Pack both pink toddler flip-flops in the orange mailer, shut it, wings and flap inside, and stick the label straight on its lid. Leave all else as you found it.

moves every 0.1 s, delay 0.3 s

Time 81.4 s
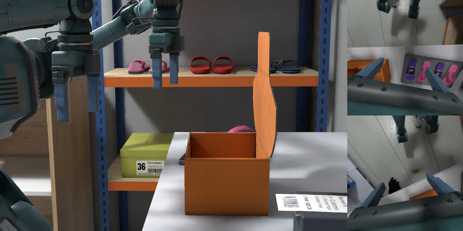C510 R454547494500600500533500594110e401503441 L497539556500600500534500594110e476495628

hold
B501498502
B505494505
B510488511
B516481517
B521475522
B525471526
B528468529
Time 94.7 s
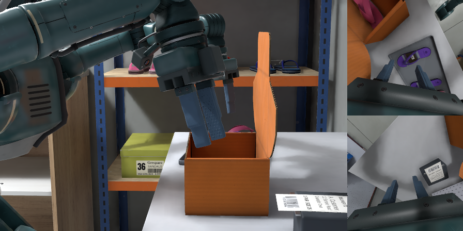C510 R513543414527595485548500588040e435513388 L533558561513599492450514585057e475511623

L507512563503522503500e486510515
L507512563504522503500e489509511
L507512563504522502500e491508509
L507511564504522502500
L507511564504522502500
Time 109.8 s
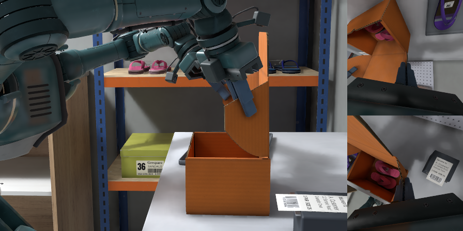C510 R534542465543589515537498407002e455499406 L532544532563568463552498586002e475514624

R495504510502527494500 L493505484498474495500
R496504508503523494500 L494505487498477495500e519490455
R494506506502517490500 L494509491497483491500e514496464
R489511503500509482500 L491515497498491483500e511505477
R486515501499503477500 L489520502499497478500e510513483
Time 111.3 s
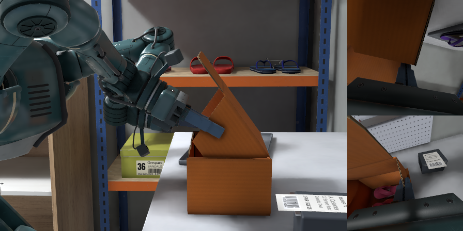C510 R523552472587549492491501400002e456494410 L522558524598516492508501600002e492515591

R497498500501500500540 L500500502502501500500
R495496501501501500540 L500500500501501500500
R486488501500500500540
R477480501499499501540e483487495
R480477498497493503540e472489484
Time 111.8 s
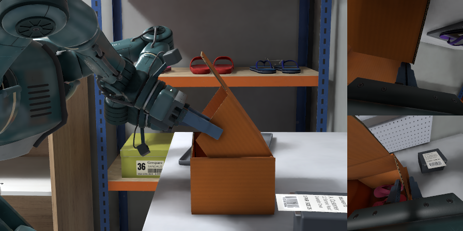C510 R522552471587549492490502400033e455494409 L523558525598516491509499600002e492514593

R490479495495485506534e463497475
R500480491493478509500
R505480489491474510500
R507481489491473510500
R507482489491473510500
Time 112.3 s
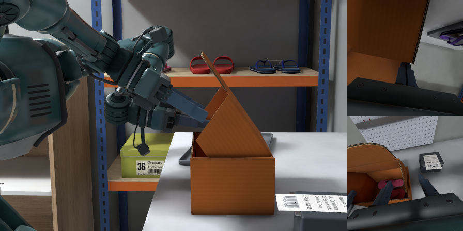C510 R515540469581558507514493401082e440491400 L523558525598517491509499600002e492514593

R507481487491473510500e493514490
R507480487491473510500e503513494
R506481486490472511500
R505481487490471511500
R505481489491472511500
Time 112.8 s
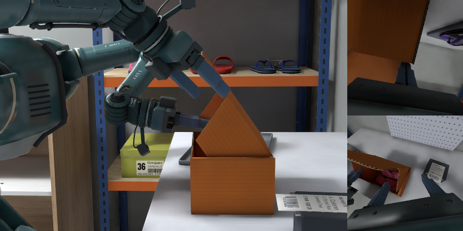C510 R519531463563572529555486417085e432498393 L523558525598517491509499600002e492514593

R508479493491472511500
R514475506490472510500
R521472521490472510500
R524474533491474509500
R523479538492477508500
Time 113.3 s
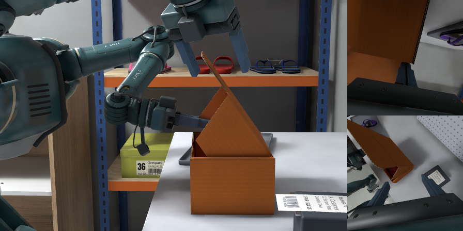C510 R523520459529587539590490457085e445494401 L523558525598517491509499600002e492514593

R518490544495485506500
R513502552497493503500e524495550
R509512555499498500500e516497538
R506515556499499500500
R500516544500499500500
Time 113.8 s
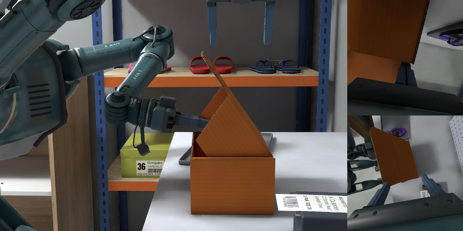C510 R533513484503594535600500490085e467488431 L523558525598517491509499600002e492514593

R492515527
R485514511
R482515504
R483518502
R486521501
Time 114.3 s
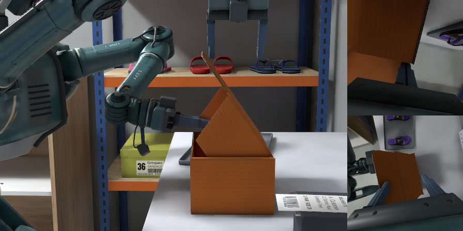C510 R531520500503594534600500492085e470488438 L523558525598517491510499600002e492514593

R490524500499500497500
R494527500499500494500
R500527500499500492500
R506526500500500492500e498503491
R507519500500500494500
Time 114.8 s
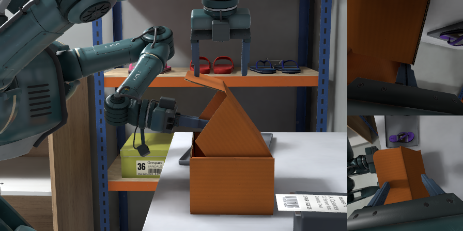C510 R525530500507594534600496492085e467489430 L523558525598516491510499600002e492514593

R504510499
hold
hold
R502512500499501494460
R503521500499501490460
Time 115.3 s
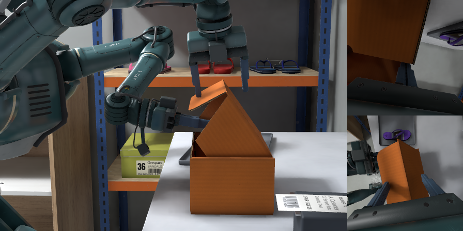C510 R526537500514593534599488492085e466490427 L523558525598517491509499600002e492514593

R502517499499500492460
R502508499499500496465
R502502499500500499500
hold
hold
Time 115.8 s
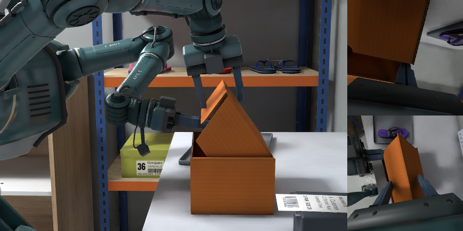C510 R527542500523592532597479492057e465491425 L523558525598517491509499600002e492514593

R498503500499500501497
hold
hold
R498503501500499501503 L501500501501499500526
R497503501500499500500 L500500501
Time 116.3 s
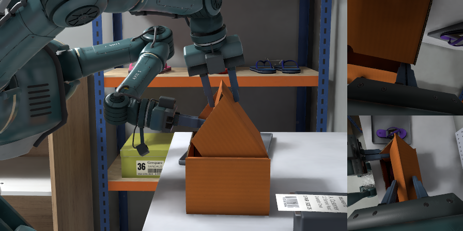C510 R527542500524592532597478491040e465490424 L522558525598516490511500599002e492514593

R498503500 L498499501
L496499501
L491499501500500499500
L486498501500500497500
L480496504500500496500
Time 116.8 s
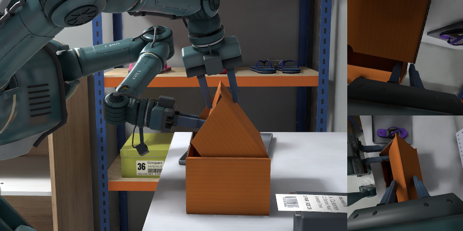C510 R527543500524591533597477492044e465490424 L521558525598516490510499600028e492514593

R500502500500500500500 L477495508500498496500e502497487
R498505500499501496500 L482497518501491502500e498475481
R495508500499501492500 L491499530502483509500e492462484
R493512500499500487500 L497499539502477513500e490468500
R491516500499500483500 L499501543502476515500e490481514
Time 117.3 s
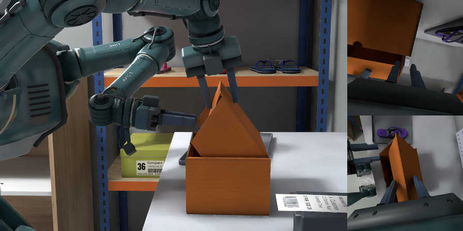C510 R526543500526591532597475492044e464490424 L512556529599513495505498600028e492511587

R491518500498500481500 L500501536502479514500e491487516
R491518500498500482500 L500501526502485510500e491486509
R491519500499500486500e492489504 L500500513501492505500e494490503
R491518500500500493500e497494504 L500500505e498495501
R493513500500500504500e502499503
